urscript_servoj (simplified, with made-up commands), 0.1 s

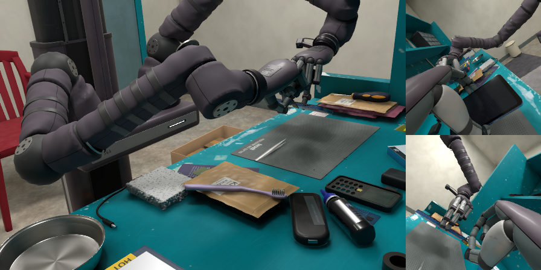R joints 43 96 104 98 -60 51 -40, 641 42 885, 8 71 -70, 8 69 72, 0, tips 17 36 121, 18 48 122, 6 36 73, -9 34 64, -22 33 57. L joints 5 33 -2 81 44 75 -111, 589 145 850, 0 -42 -91, -2 91 -42, 71, tips 15 3 140, 23 -83 140, 7 -83 141, -9 -37 58, -24 -36 52. Torso joints 361. Camera 1054 -662 1136, -65 67 -37, 73 68 -7
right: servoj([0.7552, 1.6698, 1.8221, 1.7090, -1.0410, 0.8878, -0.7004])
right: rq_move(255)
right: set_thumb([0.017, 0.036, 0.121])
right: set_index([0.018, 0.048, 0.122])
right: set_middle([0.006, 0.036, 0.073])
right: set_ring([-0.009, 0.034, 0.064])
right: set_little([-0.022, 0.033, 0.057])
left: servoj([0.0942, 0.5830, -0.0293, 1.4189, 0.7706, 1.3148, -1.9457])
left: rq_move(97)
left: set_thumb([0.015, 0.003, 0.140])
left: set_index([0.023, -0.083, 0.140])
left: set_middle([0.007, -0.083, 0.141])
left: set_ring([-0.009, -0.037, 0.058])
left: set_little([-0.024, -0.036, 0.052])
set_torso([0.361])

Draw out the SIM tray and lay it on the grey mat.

right: servoj([0.7689, 1.6500, 1.7302, 1.7330, -1.1471, 0.7915, -0.6332])
right: set_thumb([0.017, 0.039, 0.120])
right: set_index([0.019, 0.045, 0.121])
right: set_ring([-0.009, 0.033, 0.063])
left: servoj([-0.0005, 0.6183, -0.0968, 1.3668, 0.6305, 1.2549, -1.8636])
left: rq_move(130)
left: set_thumb([0.015, -0.018, 0.140])
left: set_index([0.022, -0.072, 0.140])
left: set_middle([0.007, -0.073, 0.139])
left: set_little([-0.024, -0.036, 0.051])
